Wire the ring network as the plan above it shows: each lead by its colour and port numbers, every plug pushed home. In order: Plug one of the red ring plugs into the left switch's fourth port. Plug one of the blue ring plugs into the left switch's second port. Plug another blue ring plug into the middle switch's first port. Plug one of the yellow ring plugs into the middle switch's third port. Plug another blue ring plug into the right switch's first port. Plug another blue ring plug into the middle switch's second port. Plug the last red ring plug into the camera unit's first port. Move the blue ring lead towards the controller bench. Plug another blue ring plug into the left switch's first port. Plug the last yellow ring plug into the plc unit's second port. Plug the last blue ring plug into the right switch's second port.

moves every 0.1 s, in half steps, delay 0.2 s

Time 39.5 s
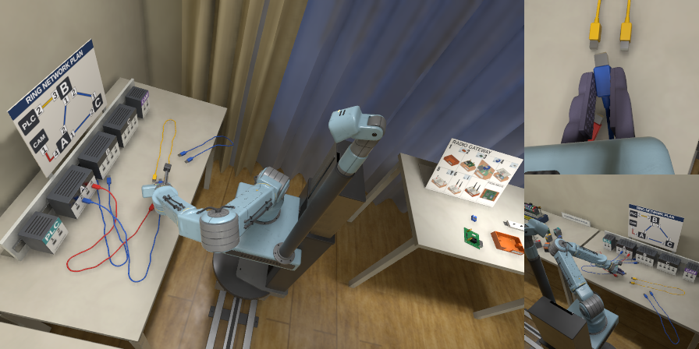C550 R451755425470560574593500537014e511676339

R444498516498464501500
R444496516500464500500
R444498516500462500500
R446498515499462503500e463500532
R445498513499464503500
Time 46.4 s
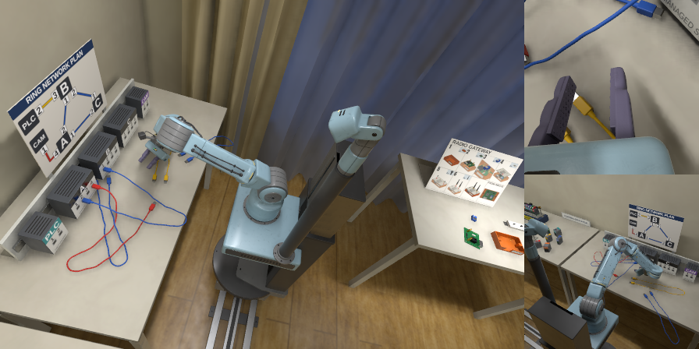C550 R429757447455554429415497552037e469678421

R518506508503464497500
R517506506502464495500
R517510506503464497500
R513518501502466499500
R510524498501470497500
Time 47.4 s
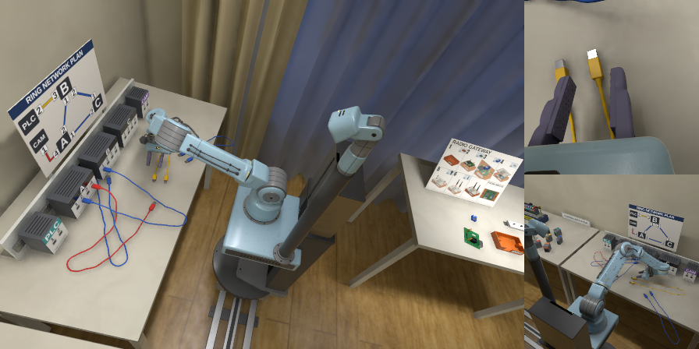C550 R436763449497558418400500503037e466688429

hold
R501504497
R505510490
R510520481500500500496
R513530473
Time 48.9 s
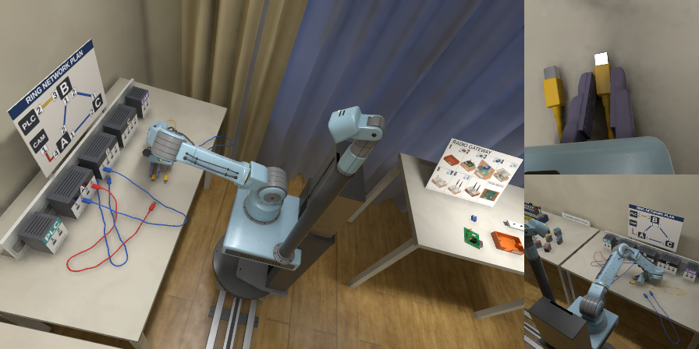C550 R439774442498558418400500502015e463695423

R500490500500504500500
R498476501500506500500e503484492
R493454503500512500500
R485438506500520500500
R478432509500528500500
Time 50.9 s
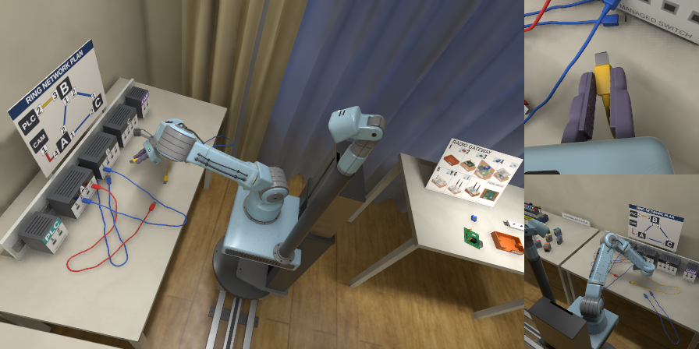C550 R422752447428558462455502589014e473672404

R484504508501538504500
R484506508500538504500e502514450
R483508507501538504500e503516447
R480512508501536504500e502520450
R474518510501536504500
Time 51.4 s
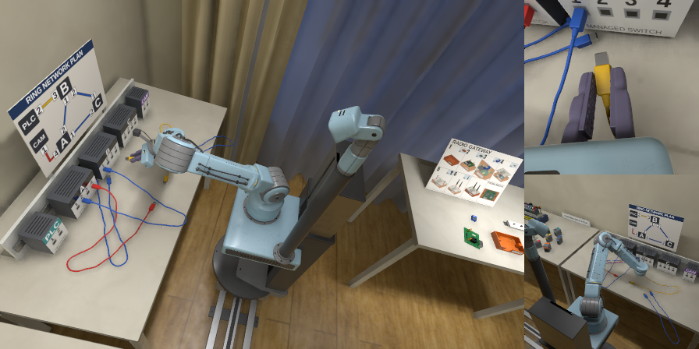C550 R417754450417555489488501599014e474674393

R466526511501534502500
R459528510500526500500
R459526510500518500500
R467516509500512500500
R480508504
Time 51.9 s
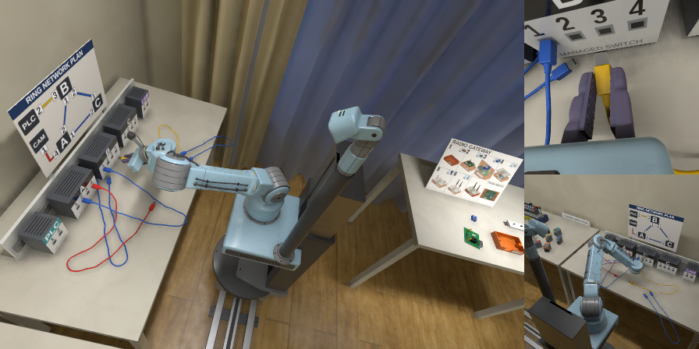C550 R408760452417554512515501599014e472683384

hold
R498502501
hold
hold
R494500500500498500500
R488500503
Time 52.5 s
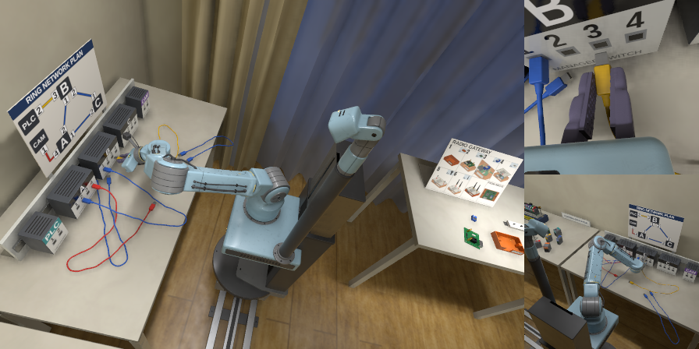C550 R405761453417554514517500599014e471685384

R488500503500498500500
R487498501
R487498501
R486500501
R484500502
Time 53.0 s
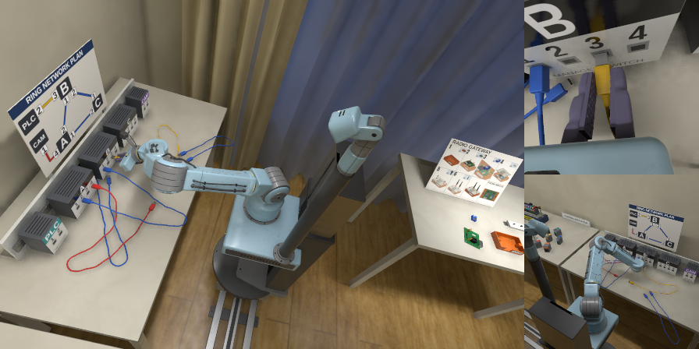C550 R402761454417554513515500599014e471686385

R479500502
R474500504
R467500504501500502500
hold
R479500502
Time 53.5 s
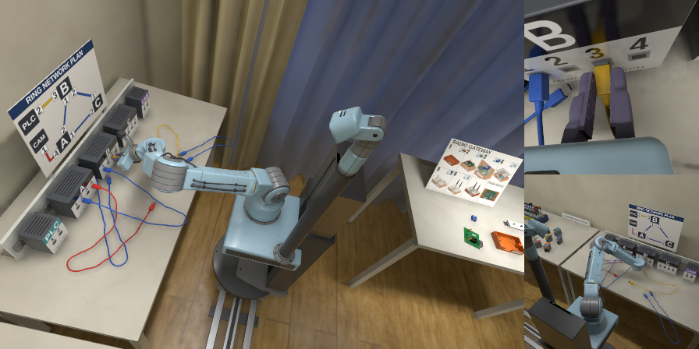C550 R400761454418555512515500599015e470686386

R489500500
R501500497
R504500499
hold
hold
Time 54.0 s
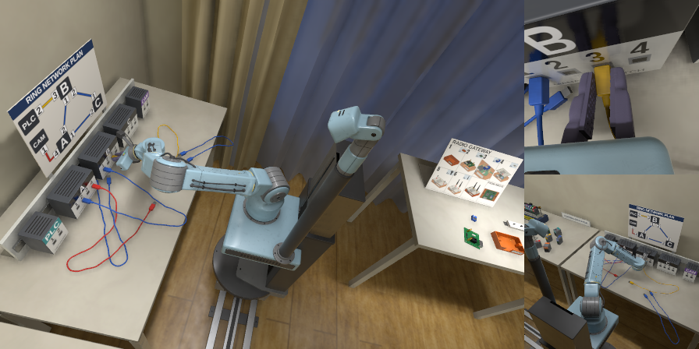C550 R400761454417554513515500599014e470686386

R500500500500500500500
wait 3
R500500500500500500510
R500500500500500500506
hold
hold
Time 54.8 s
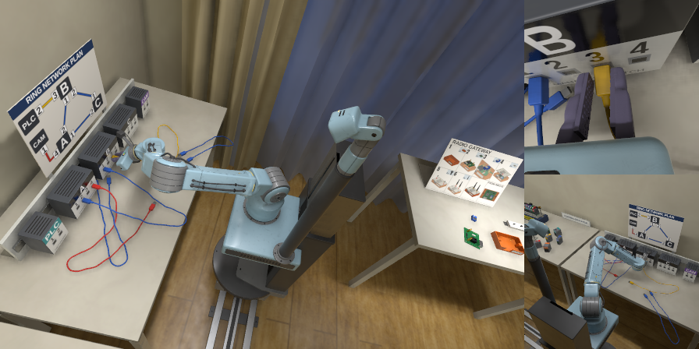C550 R400761454417554513515500599025e470686386

R502496499
R507490497
R518478497501496502507
R529462497501490502500
R544452502500484500511
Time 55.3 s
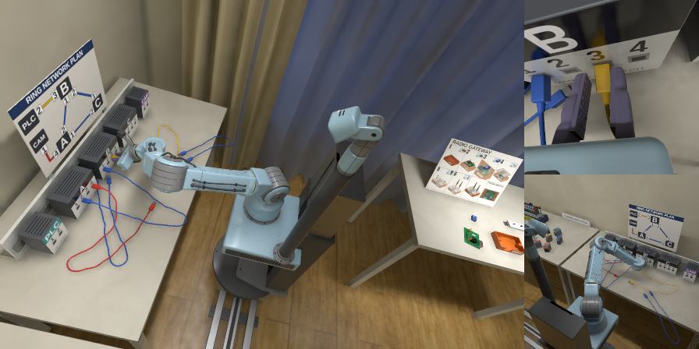C550 R402759454417554512514500599023e471684386

R557460514500480500500
R570476531501476502500
R579494548501474502500
R585508559503472501500
R586516561502472499500
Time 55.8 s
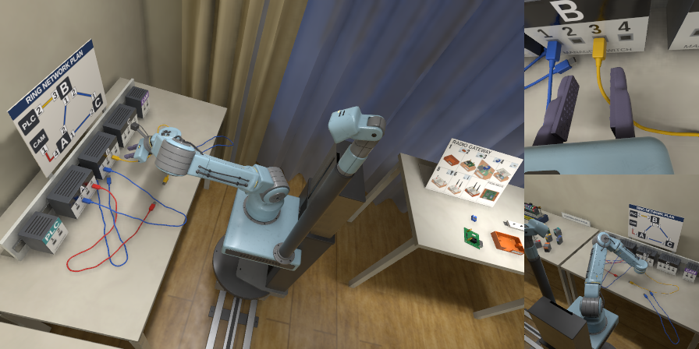C550 R418750459415553497495499600034e474672398

R587516563500472500500
R587514563499470498500
R589514562501468497500
R588516560501466497500e504522610
R589518562500464496500
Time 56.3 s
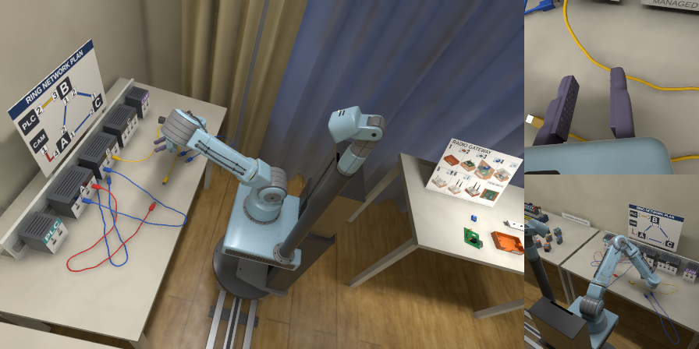C550 R441754476420554474469498595034e473672428

R588518560502464493500
R581518554502464495500
R561526541500466496500
R541530527500470496500
R521528511501478497500
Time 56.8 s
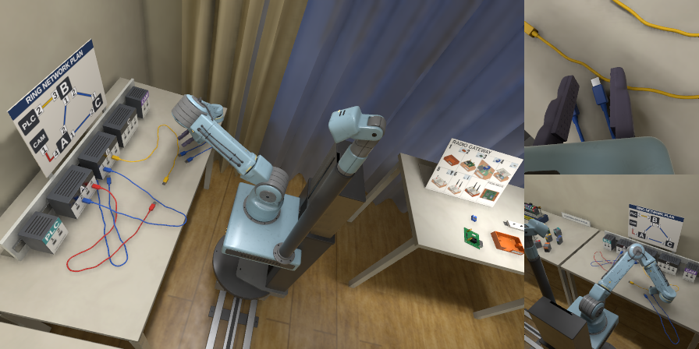C550 R463759490434557451440499580034e476680453

R507520502500488500500
R500510500500494500500
hold
hold
hold
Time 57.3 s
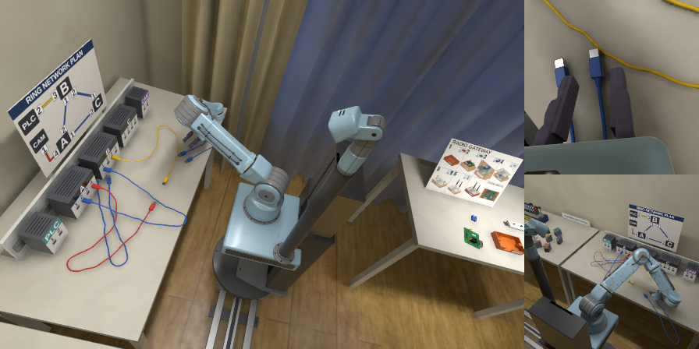C550 R466763492441558443431500572034e476684458

R498508490
R495518481500500500496
R492528473
R491534471500500500496
R492536475
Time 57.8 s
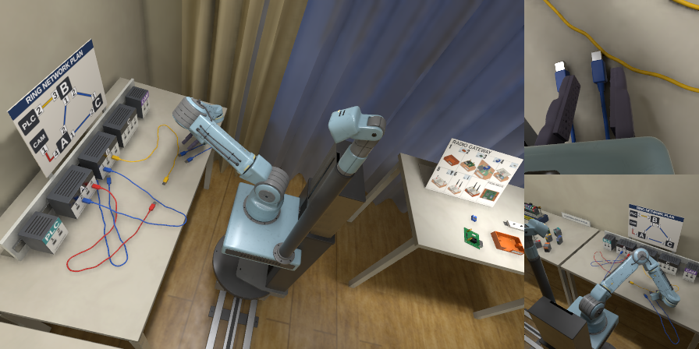C550 R465767488441558443431500572030e474686456

R494532485
R496522495
R497512499
R500506500
hold
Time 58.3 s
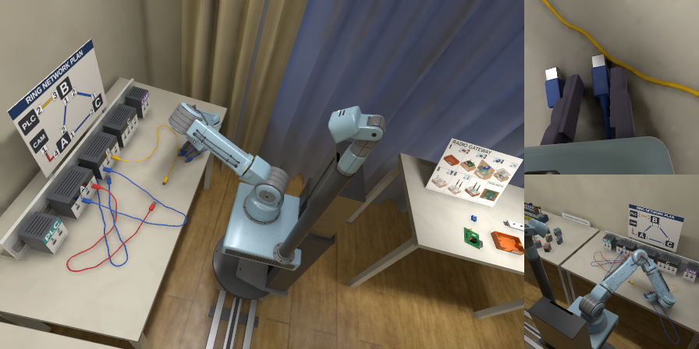C550 R463774484441558443431500572028e472691454

hold
R500500500500500500472
hold
hold
hold
hold
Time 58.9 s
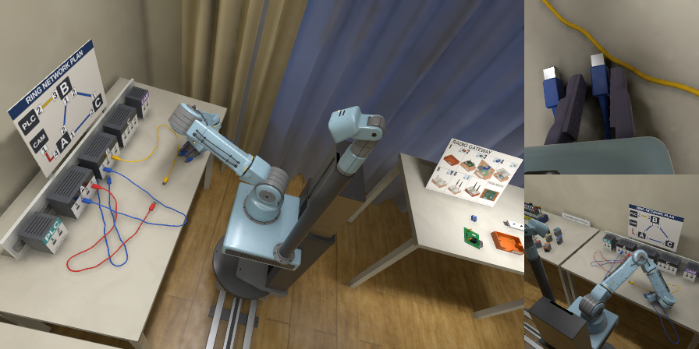C550 R463774484441558443431500572016e472692454

hold
hold
hold
R500490500
R501476502500504500500e499486487
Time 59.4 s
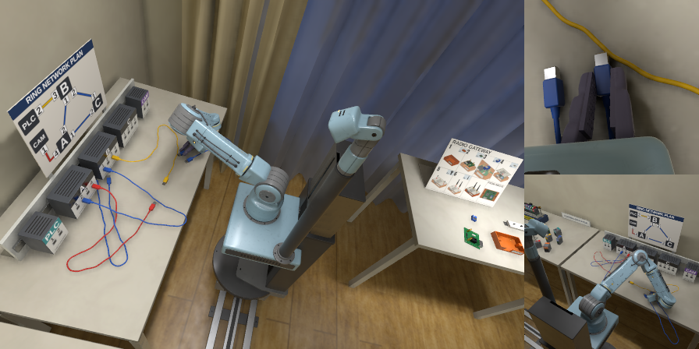C550 R463774484441558443431500572014e472692454

R494458502500512500500e506464483
R483442500500518500500e511444474
R467432498500524500500e510438460
R451438496500530500500e507444446
R438456494500534500500e500460440
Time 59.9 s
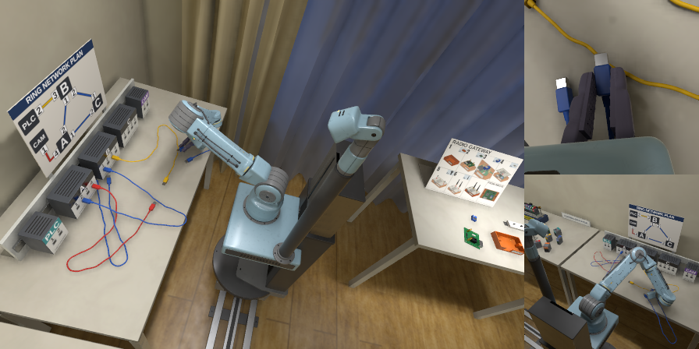C550 R461764485436558450438500579014e473681448

R431474493500536500500e494476436
R426488492498536501500e488492436
R426494492498536501500e486498432
R424496493500538500500
R424496491500538500500
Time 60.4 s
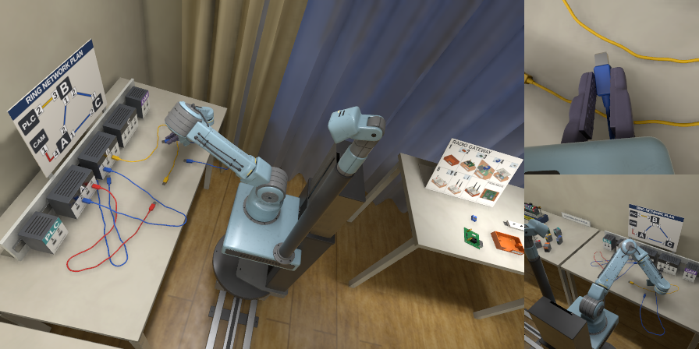C550 R443755483423558472466501594014e472675431

R424500493500538500500
R428504496502536499500
R433512498502534499500
R437520503500532500500
R445526509500526500500
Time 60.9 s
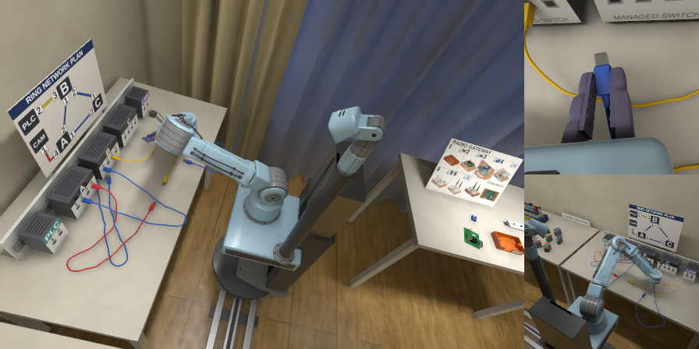C550 R423755481419558500500500600014e468679413

R454526509500518500500
R469518508
R483510505
R493504503502502499500
hold
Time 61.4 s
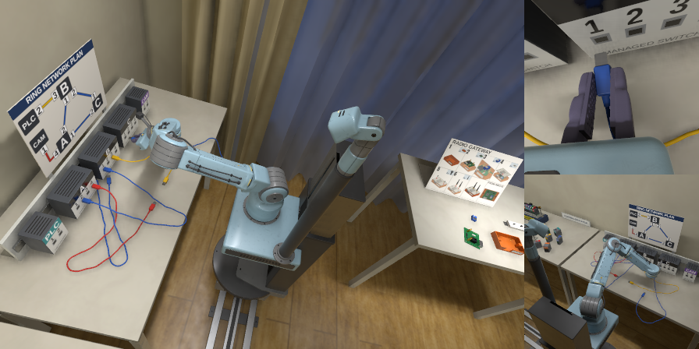C550 R411760483420558513517500599014e466686408

R499500498500500500500
hold
hold
hold
hold
